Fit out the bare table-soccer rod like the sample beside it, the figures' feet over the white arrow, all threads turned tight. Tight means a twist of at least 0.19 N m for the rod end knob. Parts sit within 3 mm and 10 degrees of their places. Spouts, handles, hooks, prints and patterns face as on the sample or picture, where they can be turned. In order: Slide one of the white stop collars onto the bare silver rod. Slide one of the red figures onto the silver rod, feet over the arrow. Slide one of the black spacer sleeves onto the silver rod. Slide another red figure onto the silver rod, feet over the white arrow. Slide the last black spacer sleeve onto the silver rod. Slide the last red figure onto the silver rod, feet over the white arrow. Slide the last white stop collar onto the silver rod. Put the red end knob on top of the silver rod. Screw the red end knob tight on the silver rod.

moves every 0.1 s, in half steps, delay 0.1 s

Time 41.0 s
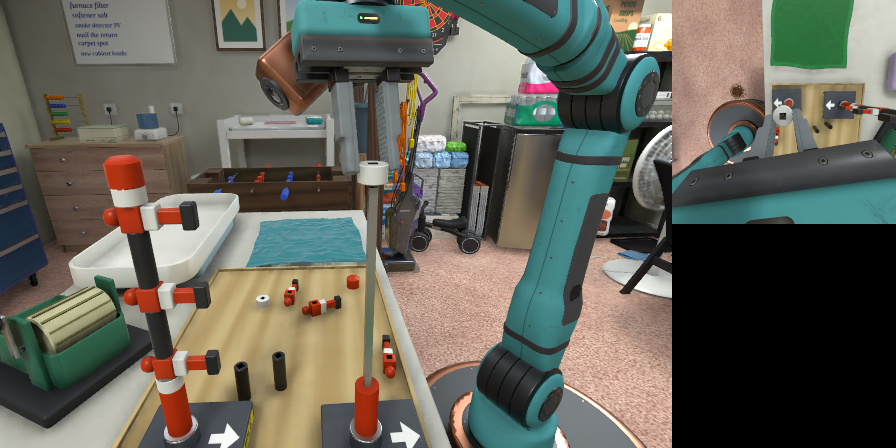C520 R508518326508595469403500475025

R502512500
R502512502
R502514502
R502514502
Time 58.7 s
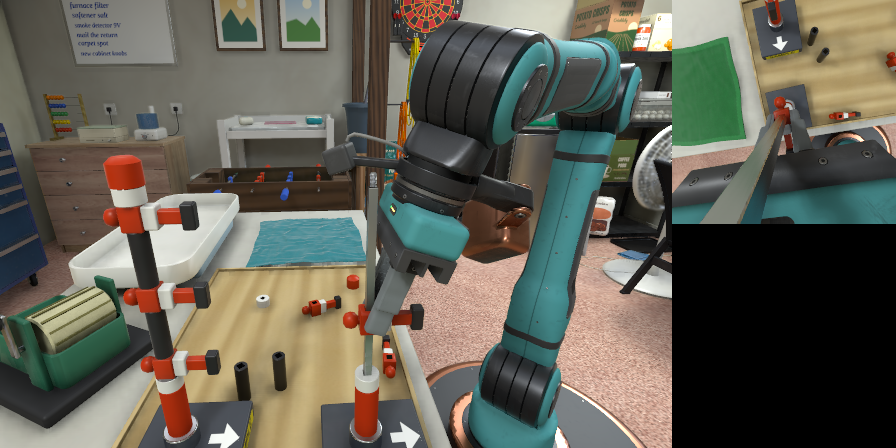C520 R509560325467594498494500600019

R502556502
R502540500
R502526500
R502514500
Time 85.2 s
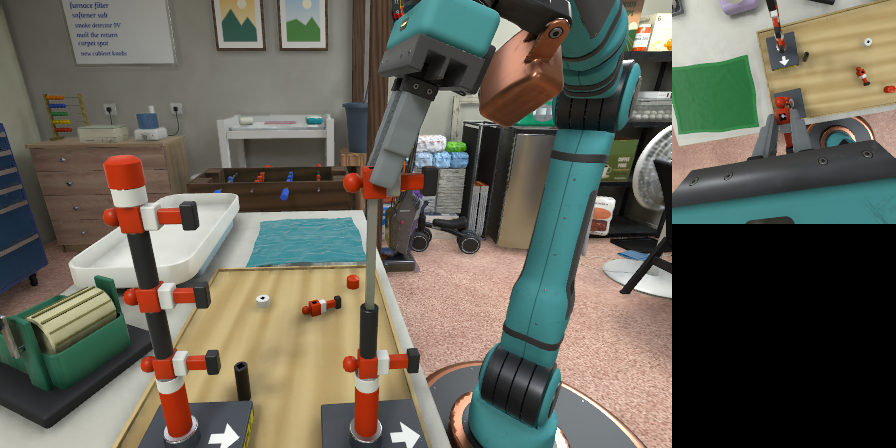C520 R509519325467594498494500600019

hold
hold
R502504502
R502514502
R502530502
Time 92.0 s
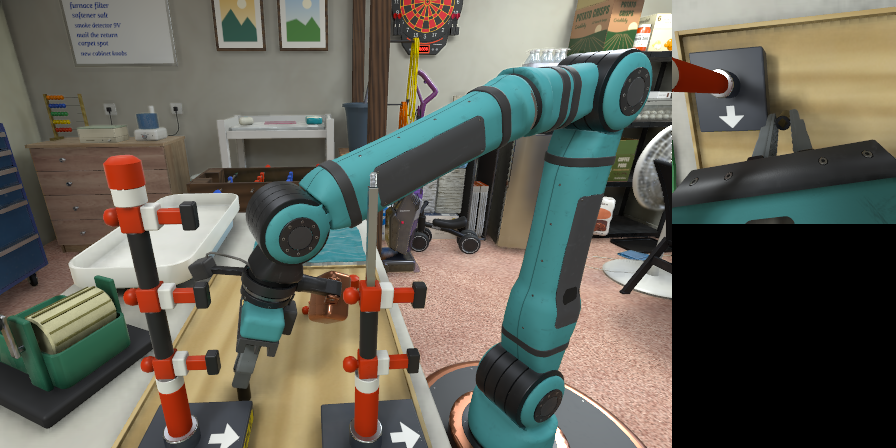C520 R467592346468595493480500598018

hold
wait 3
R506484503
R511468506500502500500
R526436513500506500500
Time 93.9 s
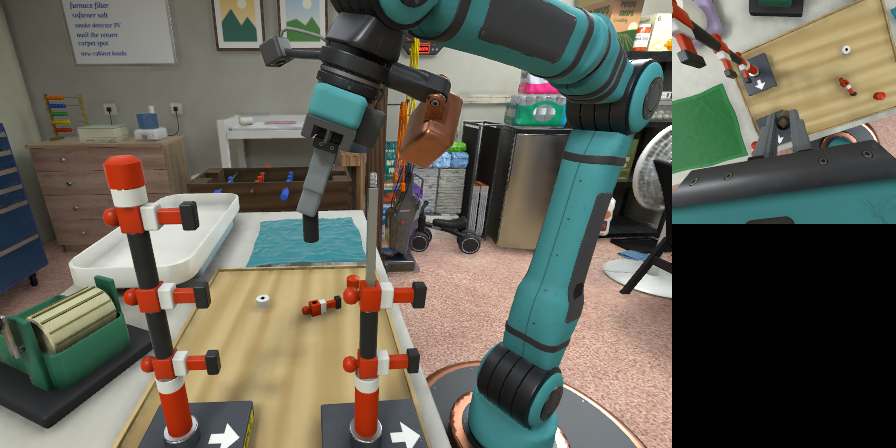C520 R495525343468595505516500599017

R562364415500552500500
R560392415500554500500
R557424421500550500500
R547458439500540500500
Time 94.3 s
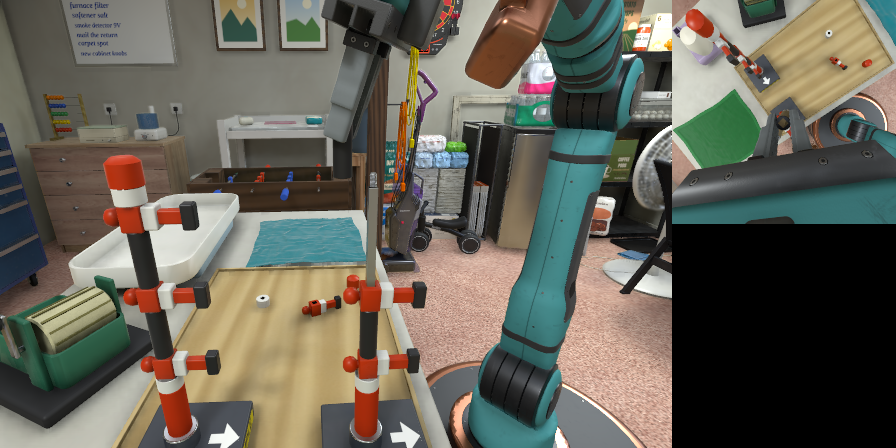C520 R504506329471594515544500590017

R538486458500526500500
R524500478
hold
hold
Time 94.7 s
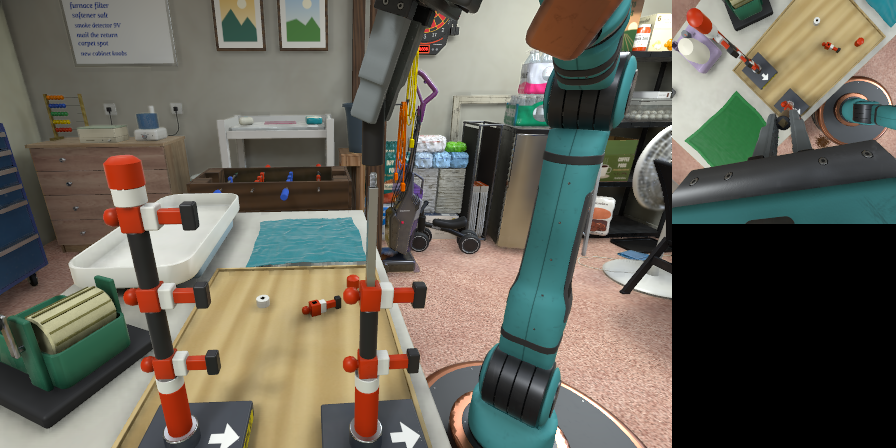C520 R508506325472594517551500586017

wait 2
R502500500
R502504500500498500500
R502508500
R502510502
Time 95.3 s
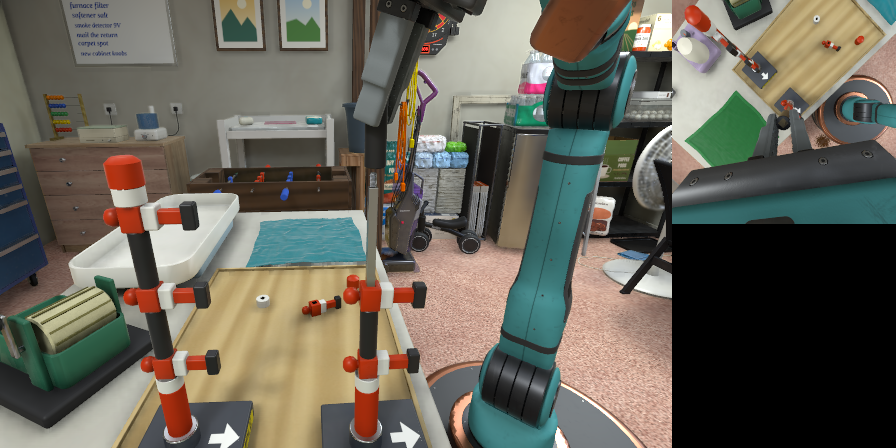C520 R508506325472594517551500586017

R502512502
R502512502
R502512502
R502512502
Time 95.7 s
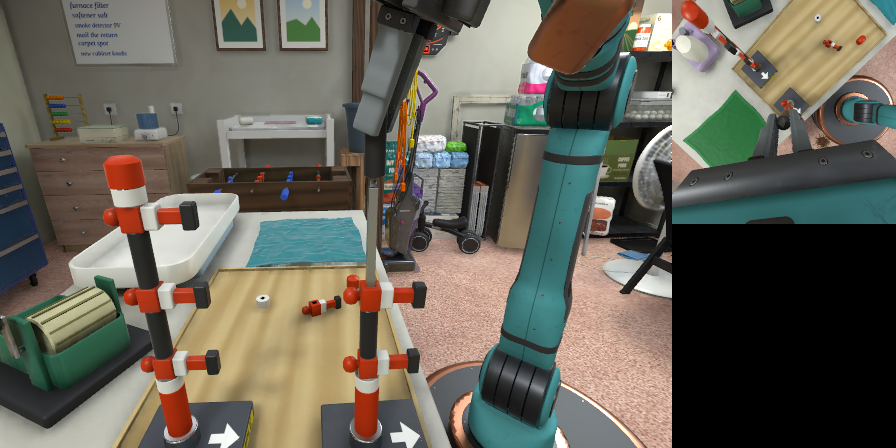C520 R508509325472594517551500586017

R504512503
R504512503
R504512501
R502512500
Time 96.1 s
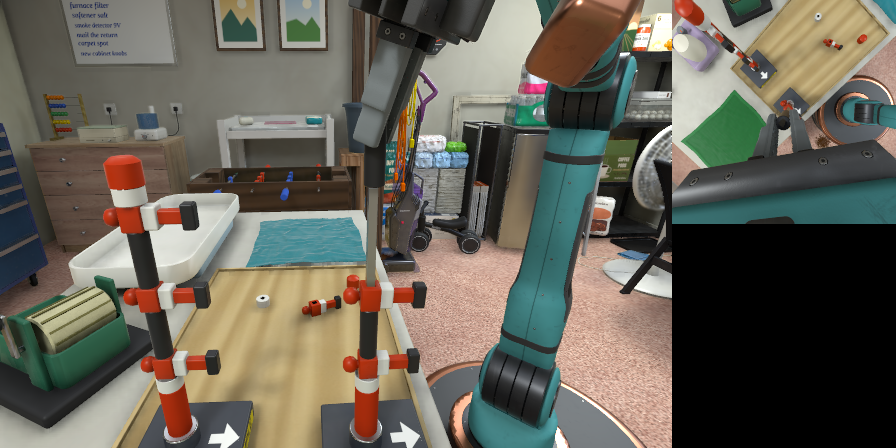C520 R508510325472594517551500586017

R502512500
R502512502
R504510503
R504506503498500500500
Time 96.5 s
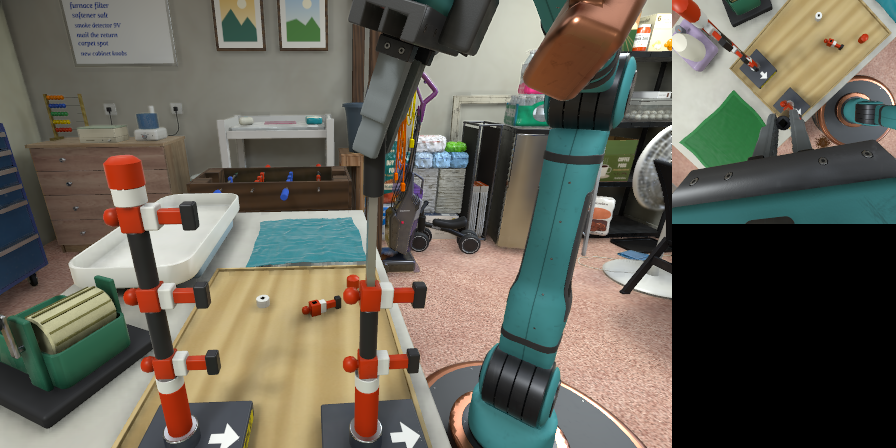C520 R508513325472594517551499586017

hold
hold
hold
R502502500
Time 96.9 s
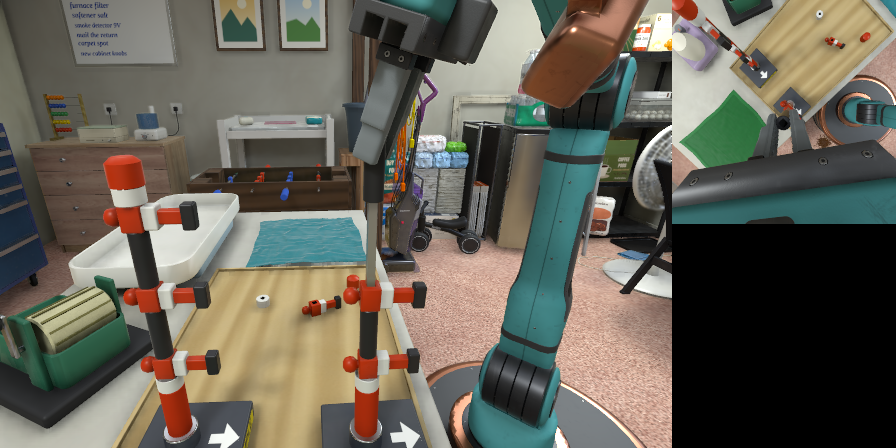C520 R508513325471594516551500586017

R502508500
R502522500
R502536500
R502554500
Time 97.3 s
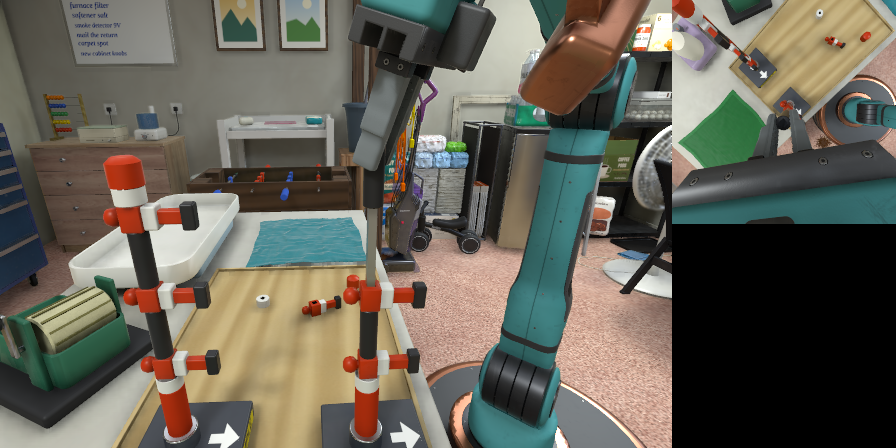C520 R508516325472594517551500586017

R502566500
R502572500
R502572500
R502564500
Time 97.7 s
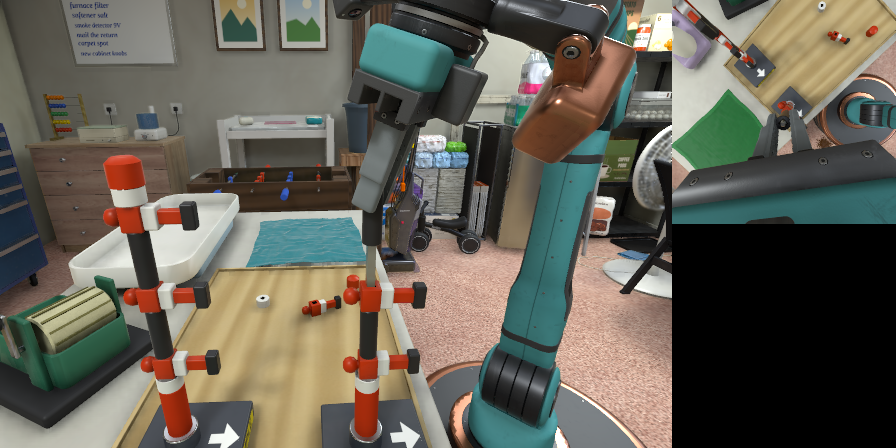C520 R508526325472594517551500586017

R502552500
R502538500
R504526501
hold
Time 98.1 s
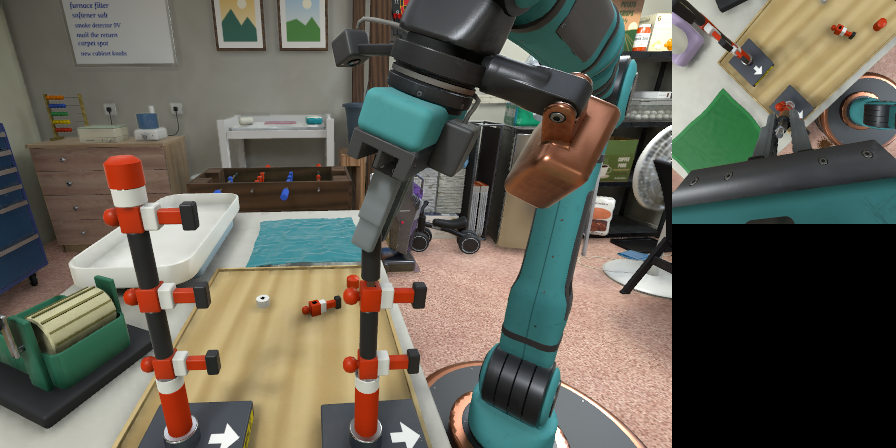C520 R508534325472595517551500586017

R502506500500498500515
R502500500
hold
R502498500500500500500
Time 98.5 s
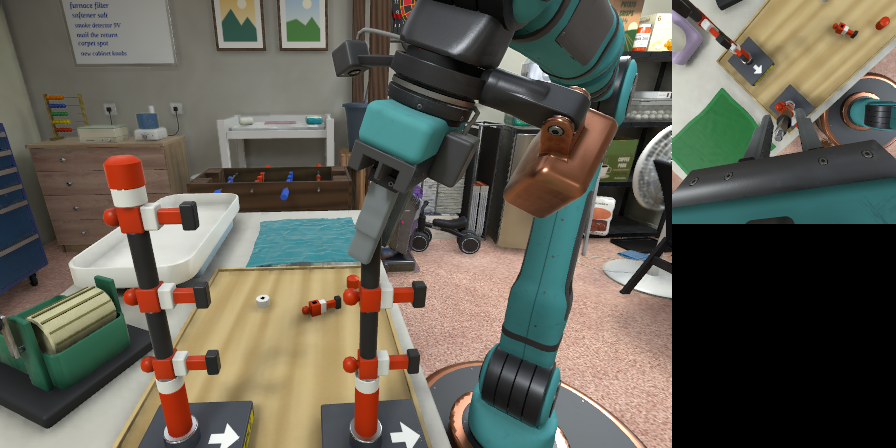C520 R508535325472595516550500587032

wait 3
R513492496
R526488490
R541482485
R553480487
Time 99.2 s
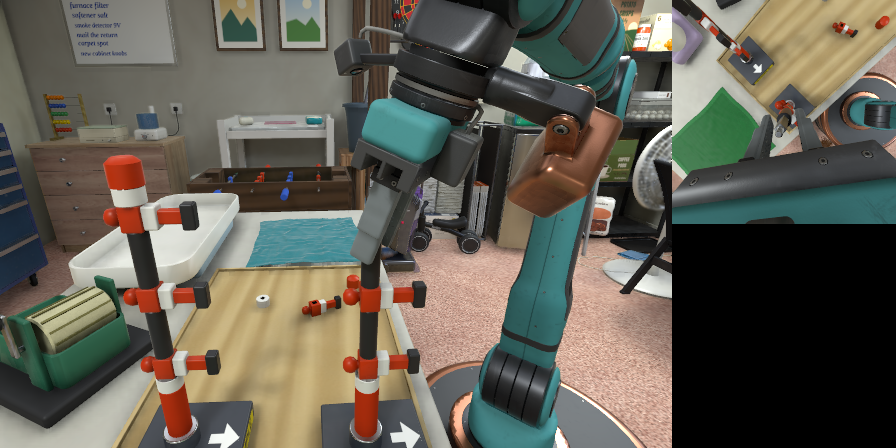C520 R511533324472594517550500586032

R566484508498506500500
R575490536498510498500
R575508582496522497500
R568524620497534495500
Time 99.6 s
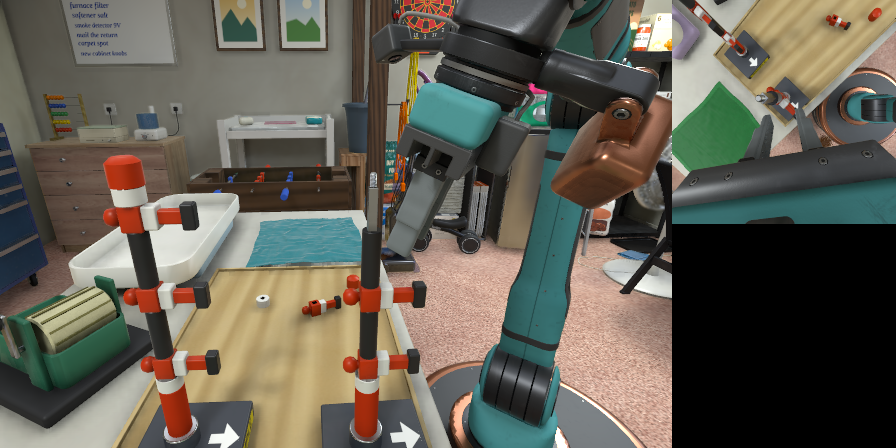C520 R519532325473595517553500585032

R551542647495548493500
R533556656495560493500
R513564657493568493500
R497570652491574492500
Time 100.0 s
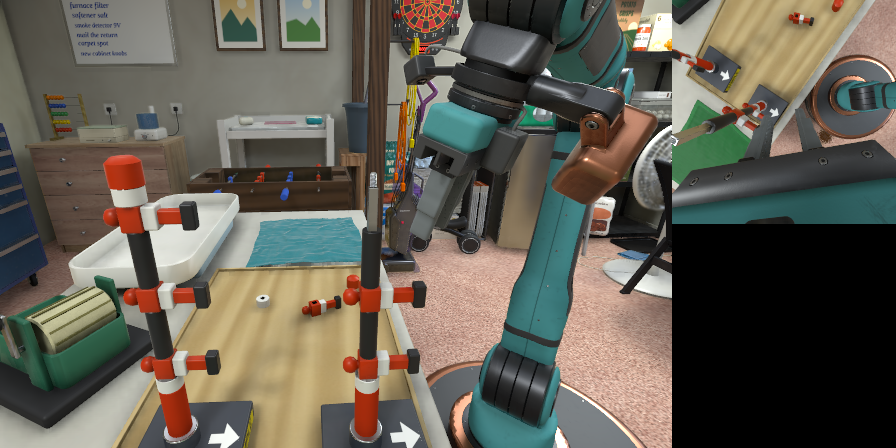C520 R526538346480596520571500570032

R483574643491580494500
R472578635489584494500
R462580625489588496500
R453580618488588498500
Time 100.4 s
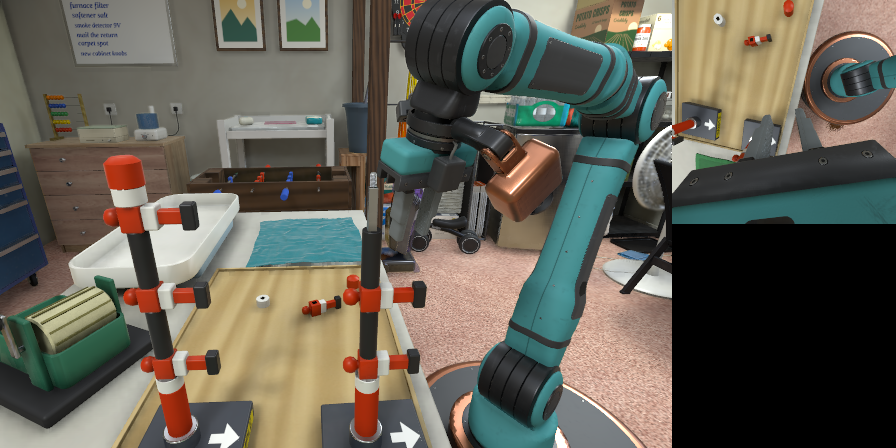C520 R524549367492598521593500536032

R444580608488592498500
R438582599488592500500
R432582587487594502500
R427584579487596504500
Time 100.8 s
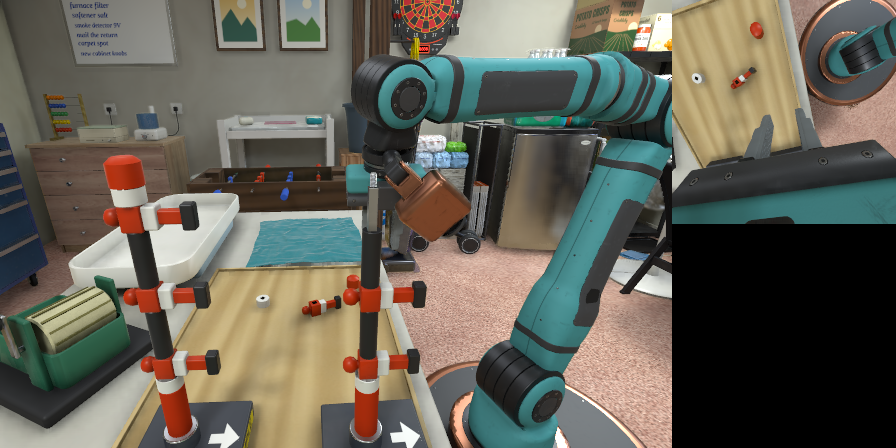C520 R516562383502599515599499489032

R423584568488598508500
R419586559488598508500
R417586546490596510500
R415584534490592510500
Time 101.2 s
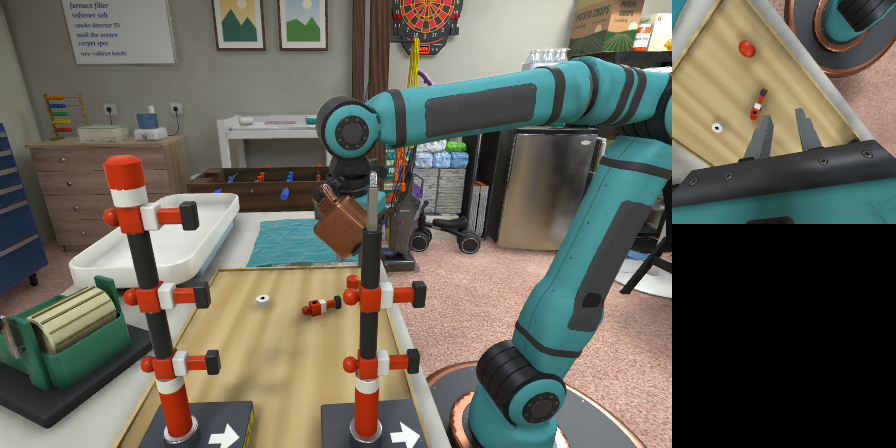C520 R505575394505600506582499442032

R423580523492582511500
R433572512494570511500
R450560505497550508500
R467544500499534506500
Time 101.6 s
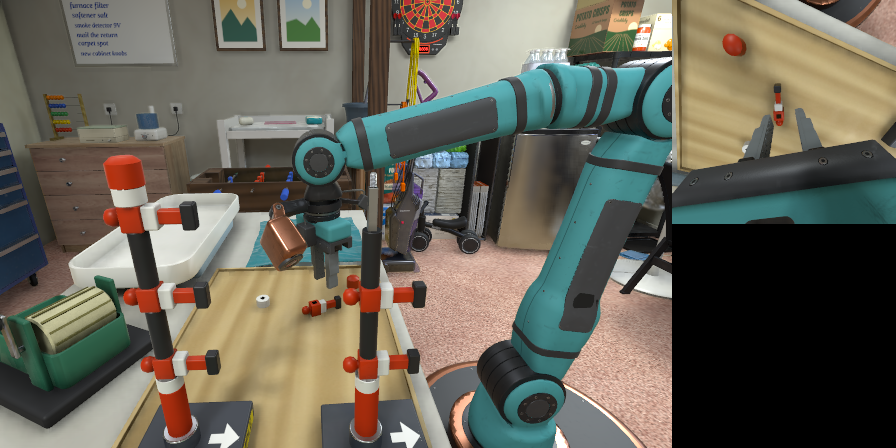C520 R492588397502600500548500412032

R482528499
hold
hold
hold
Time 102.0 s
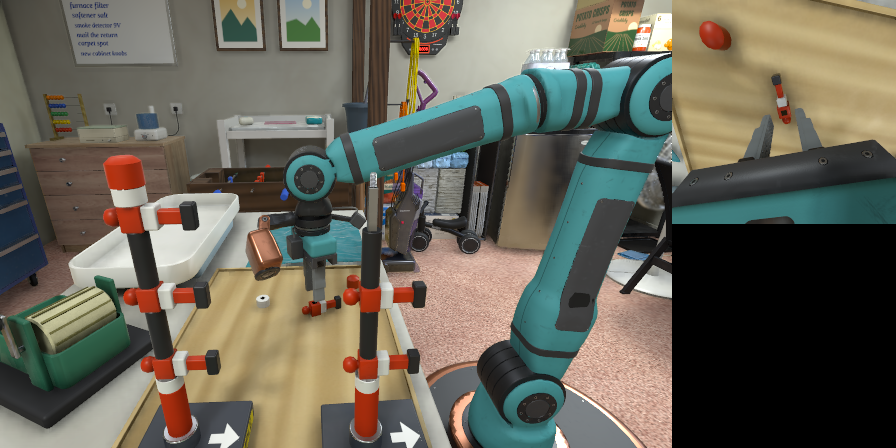C520 R490592397500600500541500409032

hold
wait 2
R502502500
R502510498
R502522498
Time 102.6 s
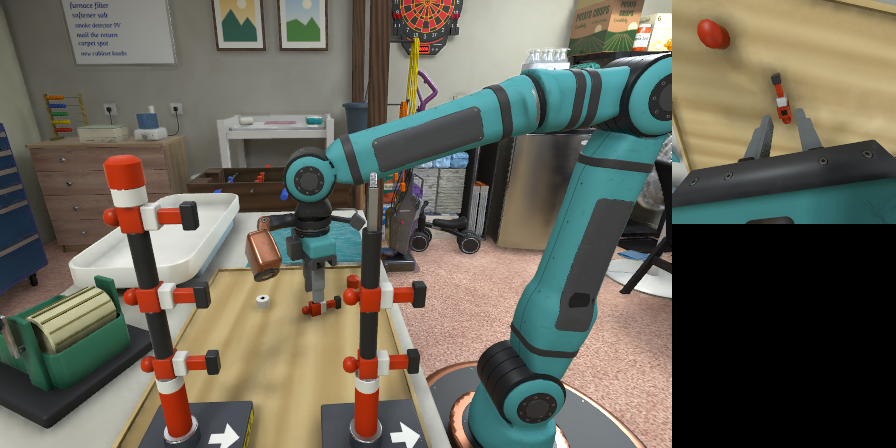C520 R490593397500600500541500409032

R502534498
R502538500
R502538500
R502532500
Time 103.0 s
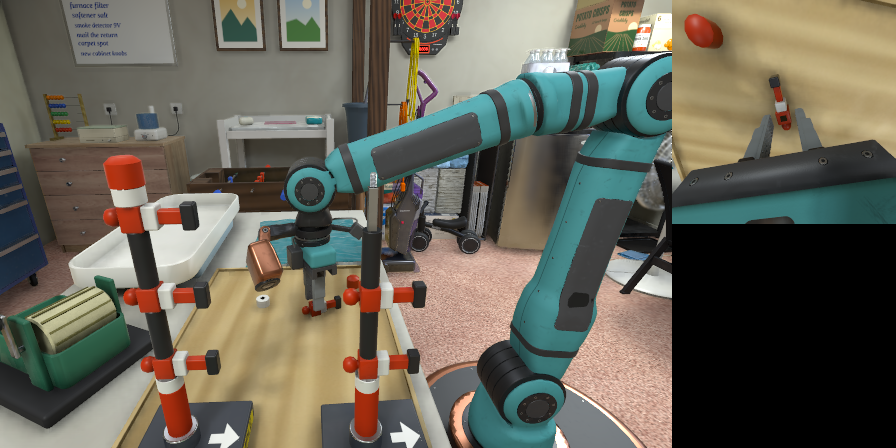C520 R490598397500600500541500409032

R502522500
R502512500
hold
hold
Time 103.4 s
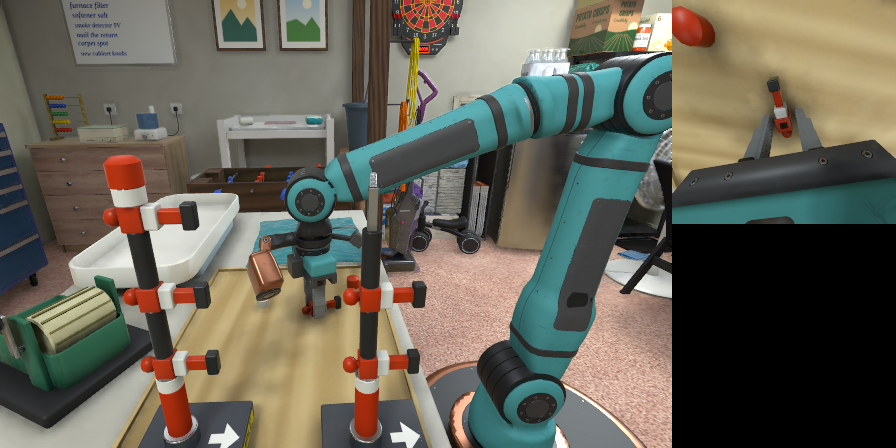C520 R490601397500600500541500409032

hold
R502498500500500500492
hold
R502498500500500500492
hold
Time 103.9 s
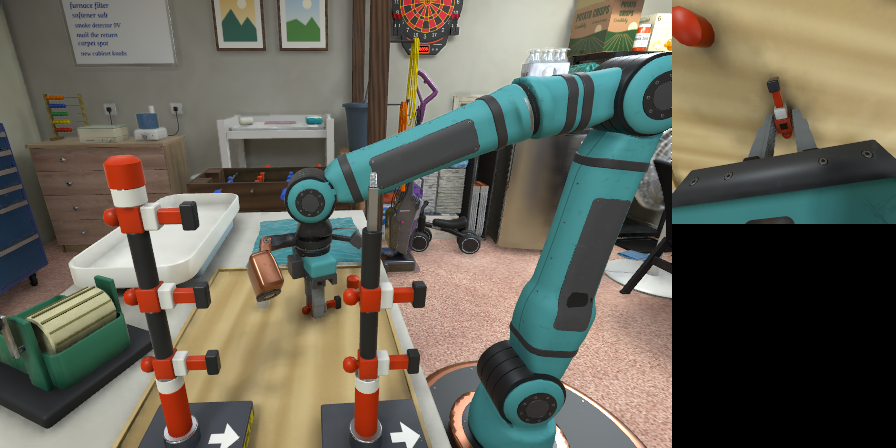C520 R490601397500600500541500409019

R502498500500500502492
hold
hold
R500500500500500500500
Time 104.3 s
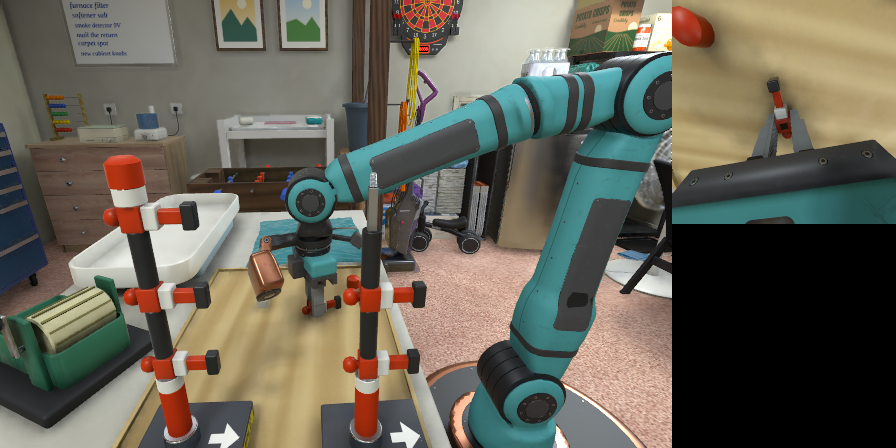C520 R490601397500600500541500409019

hold
hold
R503488494
R504472487500502502500
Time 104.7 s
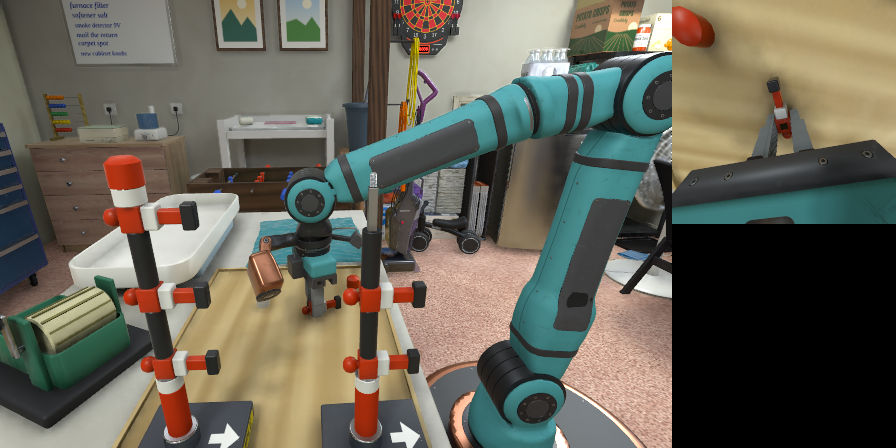C520 R490601397500600500541500409019

R510446467500506500500
R513418448500508500500
R519392426500512500500
R524372413498514500500
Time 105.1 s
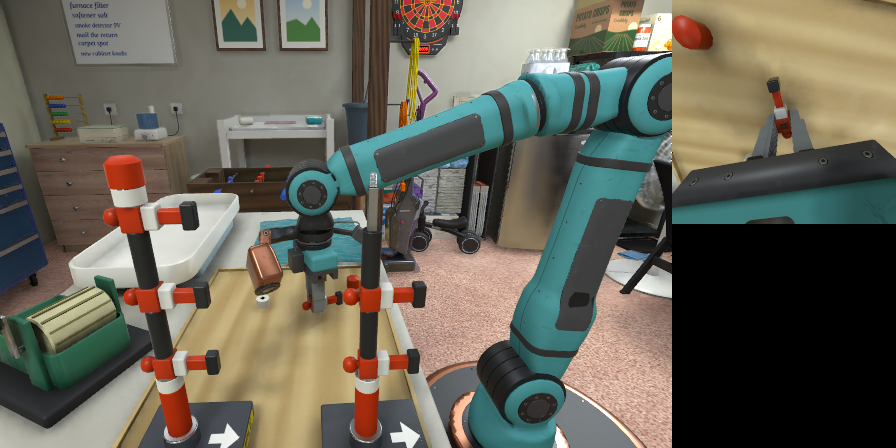C520 R491591391500600501538500407019

R527358403498516500500
R530352402498516500500
R530350400498518500500
R530348402500518500500
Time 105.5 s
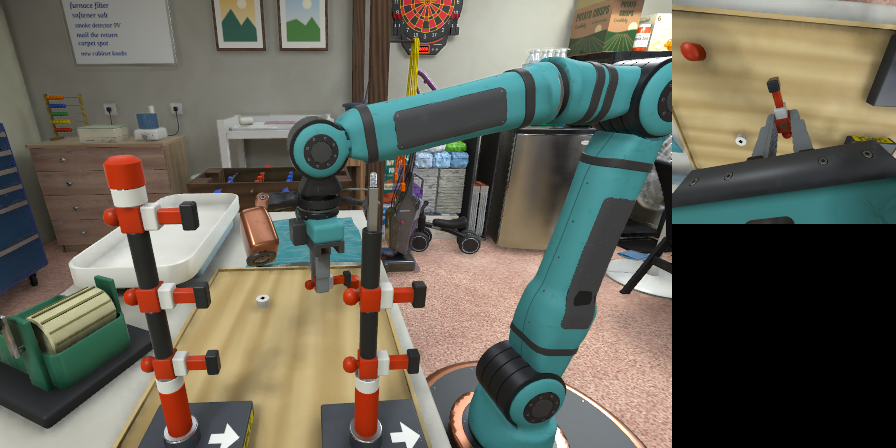C520 R495570376500600500530500405019

R530348402500518500500
R532348402500518500500
R532350400498516500500
R532350398498516500500
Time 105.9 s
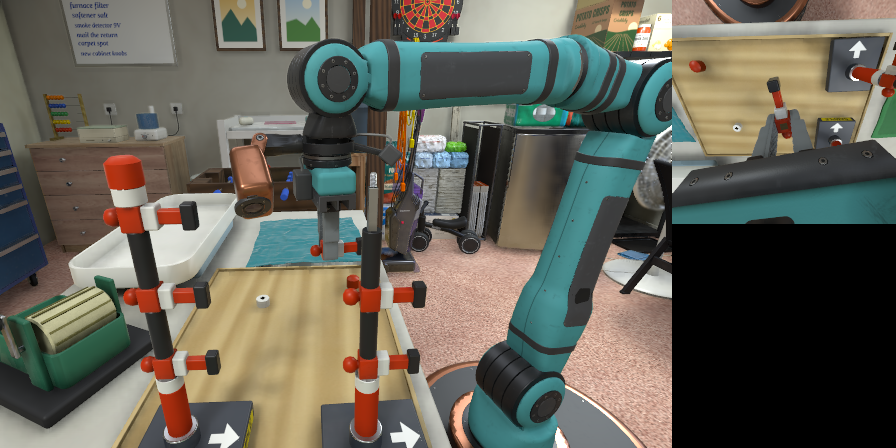C520 R499547361499600501521501402019

R531354394498516498500
R532358390498516498500
R532366386498516498500
R533378382498514500500
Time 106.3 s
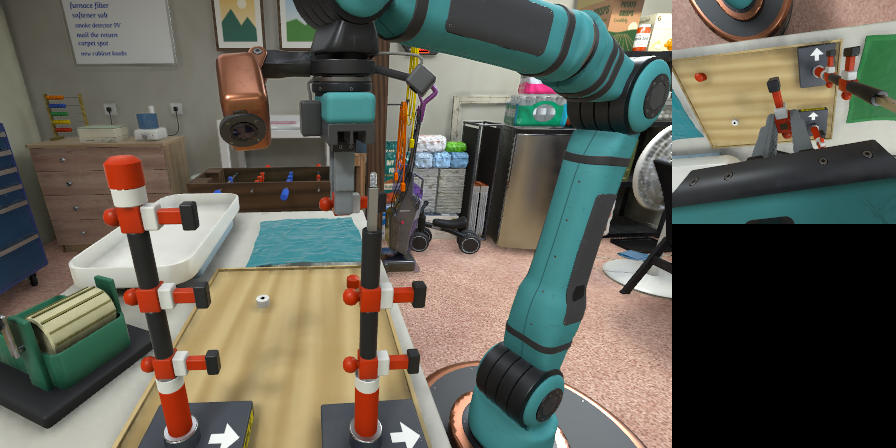C520 R503528347500600500514500401019

R530404386500512500500
R527434395
R521466418500506500500
R516488442
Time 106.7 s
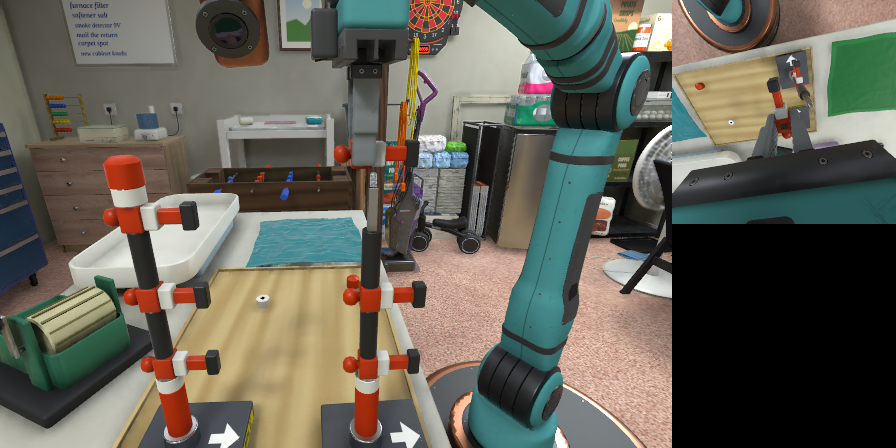C520 R508514329499600501508501400019

R510500467
hold
hold
hold
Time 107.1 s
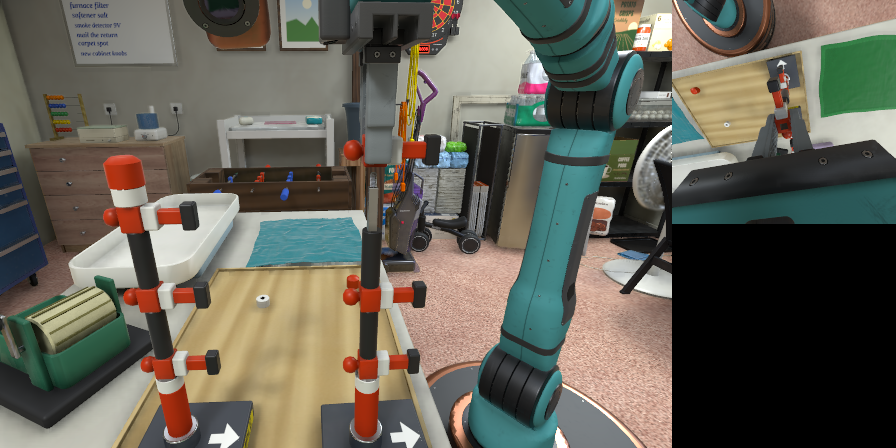C520 R509514325500600500507500400019

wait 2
R502502502
R502506502
R502512502
R502514502
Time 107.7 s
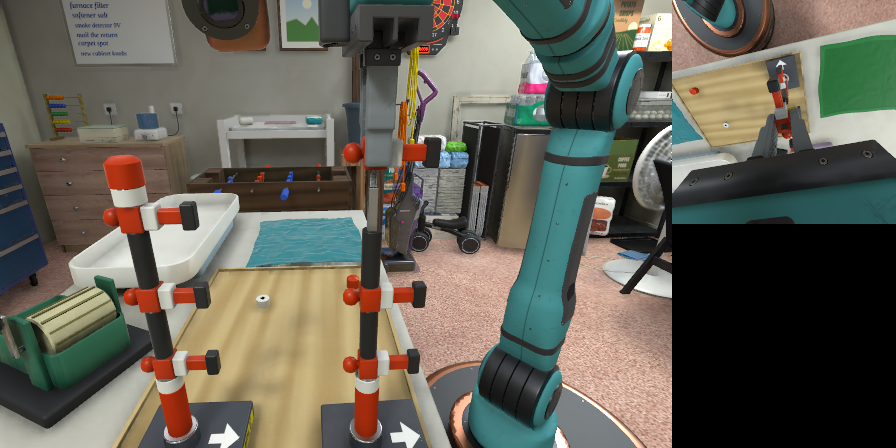C520 R509515325500600500507500400019

R502514500
R502514500
R502514500
R502514502
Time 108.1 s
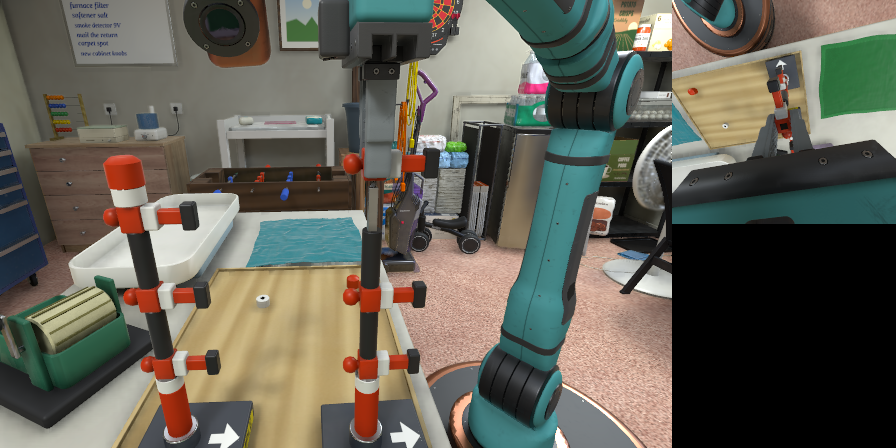C520 R509517325500600500507500400019

R502514502
R502514502
R502514502
R502512502
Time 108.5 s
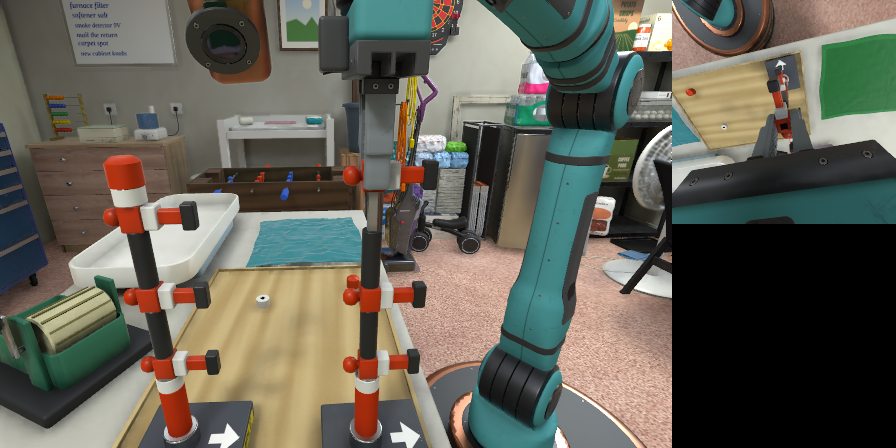C520 R508520325499600500507500400019

R502510500
hold
hold
hold
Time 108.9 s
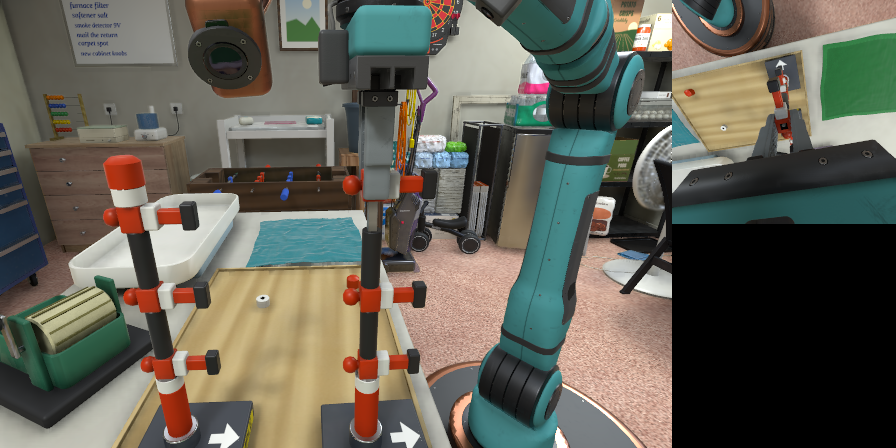C520 R508521325500600500507500400019

R502506500
R502514502
R502526502
R502534502
R502534502
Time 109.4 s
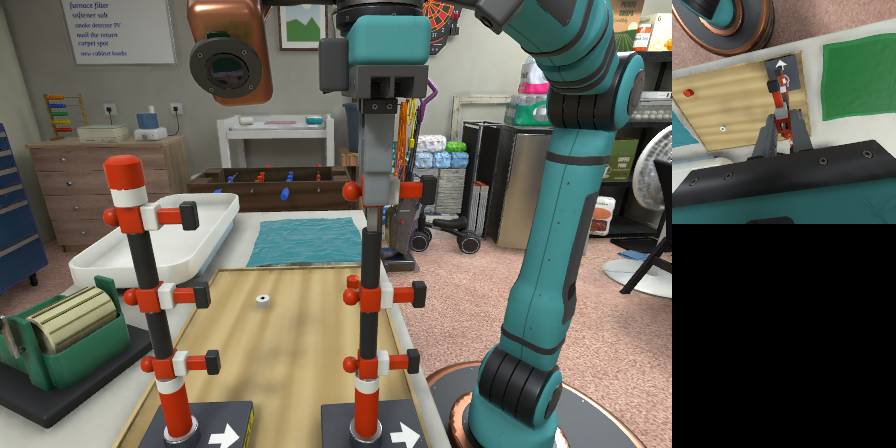C520 R508525325500600500507500400019

R502528500
hold
R502508500498500500515
hold
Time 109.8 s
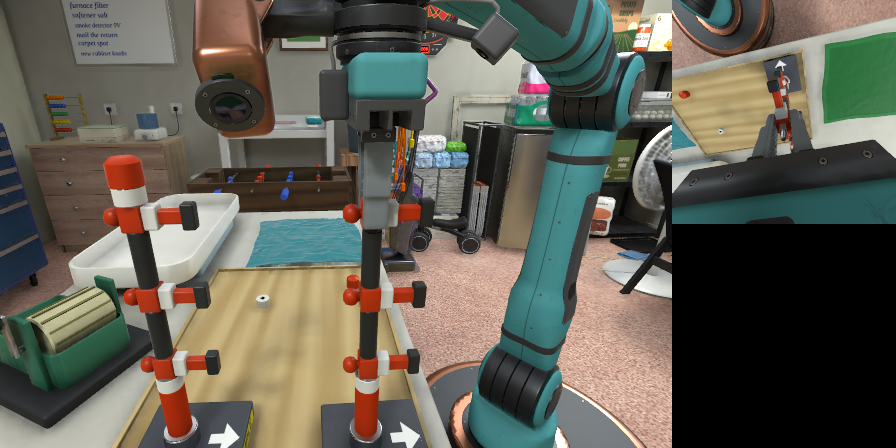C520 R508528325500600500507500400022

hold
R504498503500500500500
hold
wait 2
R502484502
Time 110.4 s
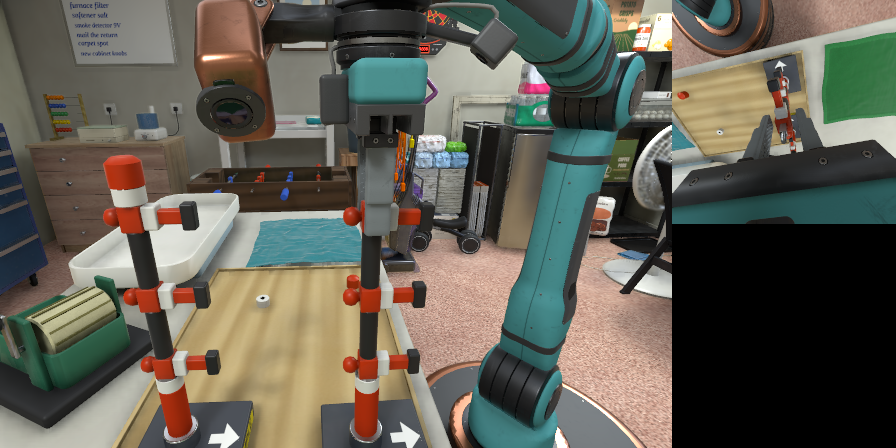C520 R509528325500600500507500400034

R502468502
R502440502
R500420502
R496412511500498498500
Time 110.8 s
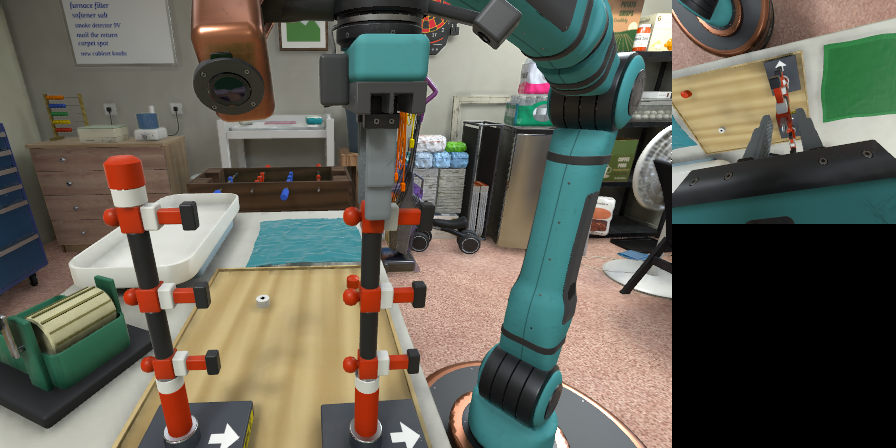C520 R509522325500600500507500400034

R491418527500494498507
R479438559501486496500
R466462591501478494500
R452498622501468492500
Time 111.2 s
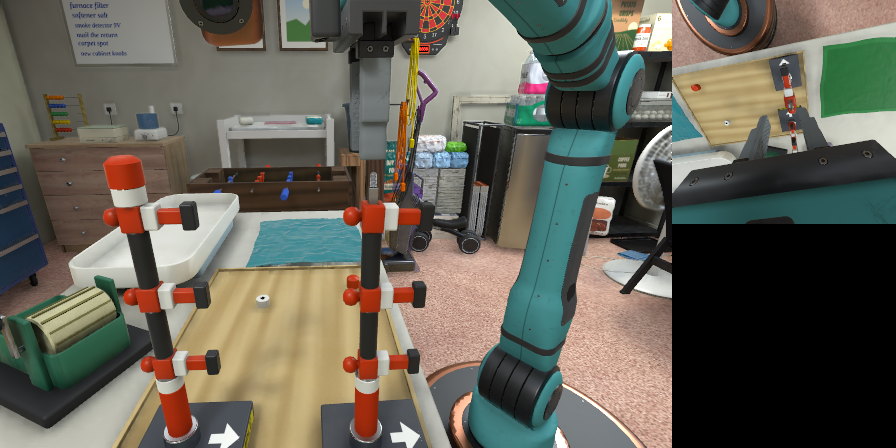C520 R506512331501600500512500401041

R445530639502460490500
R442562642504454491500
R443584640504452491500
R444602632506450491500
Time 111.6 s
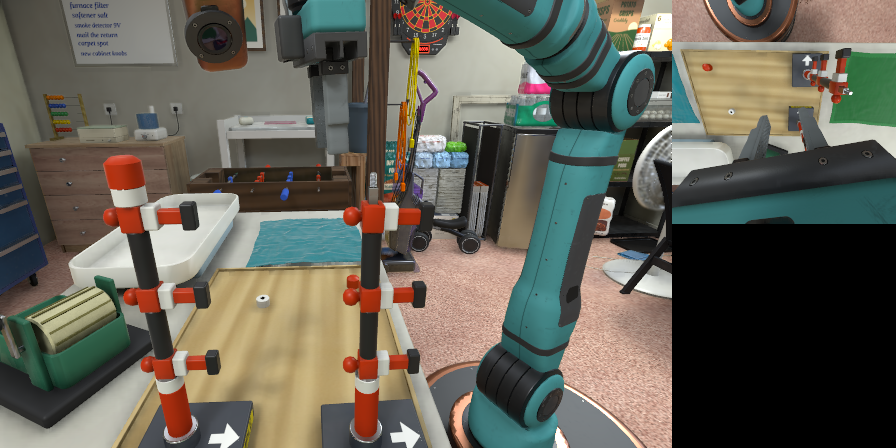C520 R496520354507600502536499407041

R445612626506448491500
R447622618508446489500
R446628612508444489500
R447632606510444490500
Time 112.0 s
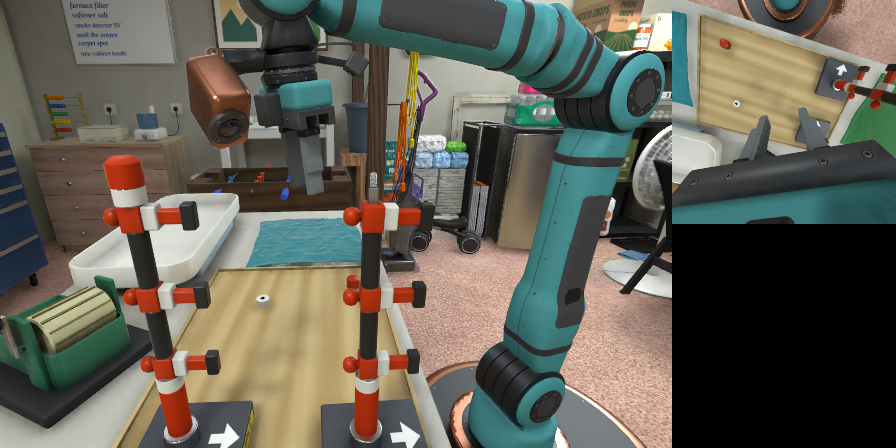C520 R489536369511599507557499418041

R445634602510442492500
R444636598512442492500
R443638593512440492500
R442640589514440492500
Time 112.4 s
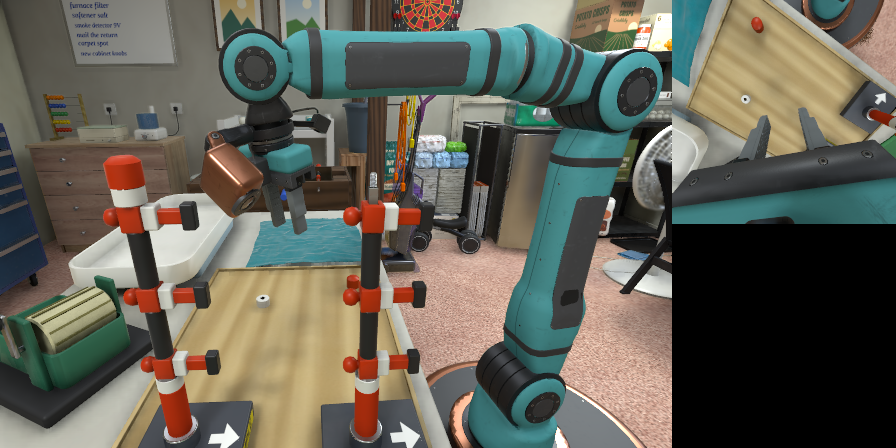C520 R480556384513598515579499438041

R440640587513440494500
R440636585515438495500
R439630581515440497500
R443614569513444498500
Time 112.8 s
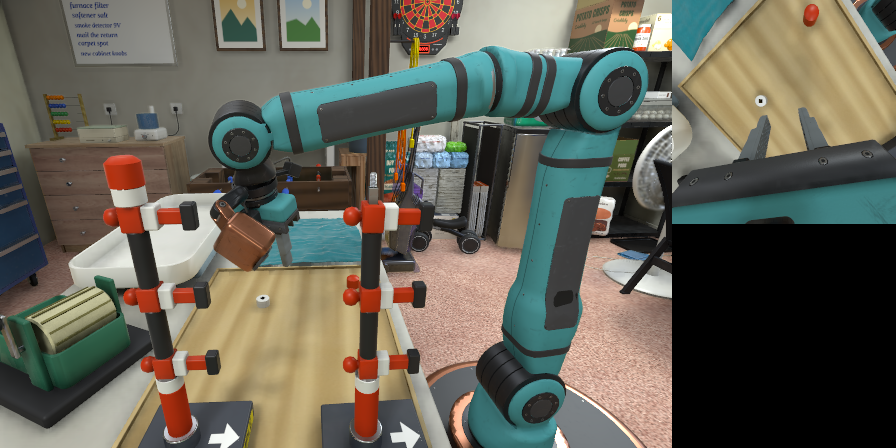C520 R471577397510596525594499466041

R451598556511452498500
R464572540508464499500
R475550526506476499500
R487530516
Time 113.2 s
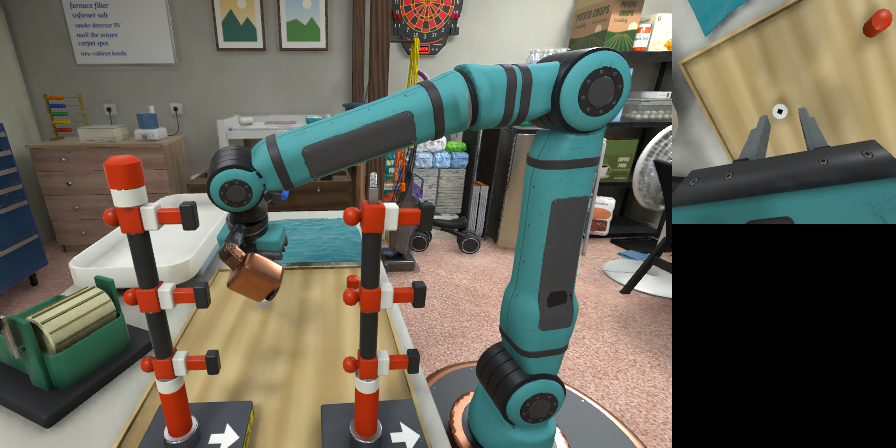C520 R464590405505595532599499488041

hold
hold
hold
hold
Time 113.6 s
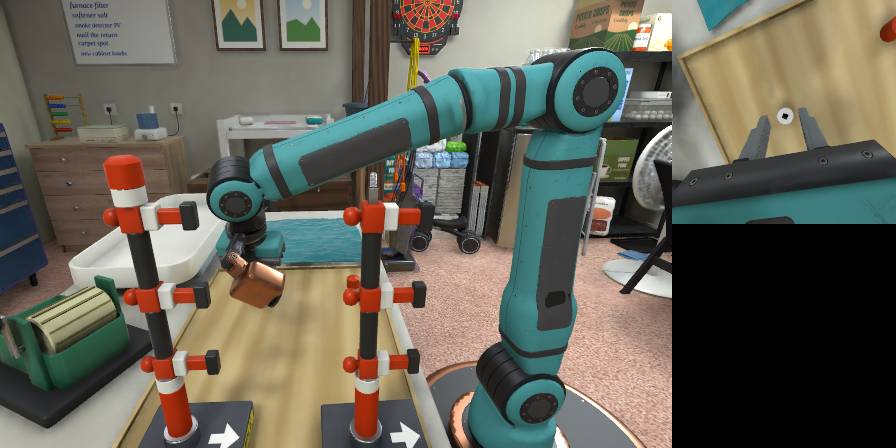C520 R463592406504595532599499489041

R500502500
R500508500500500502500
R500520500
R502530500
R502538500
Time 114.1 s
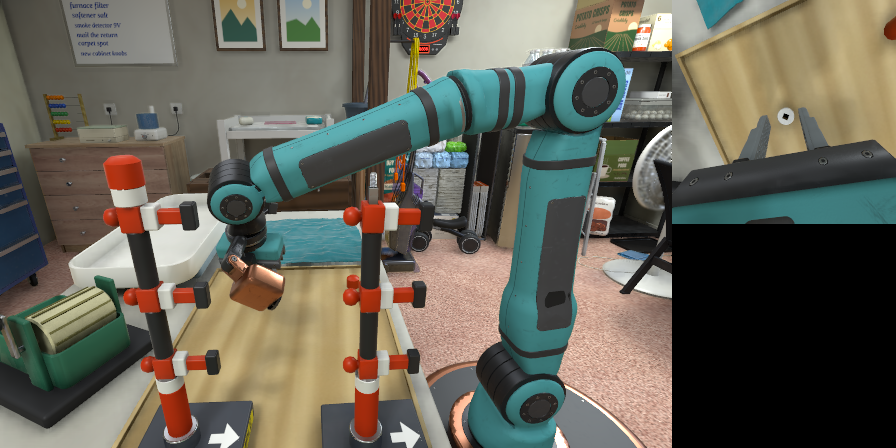C520 R463595406503595532599500489041

R502538500
R502530500
R502522500
hold
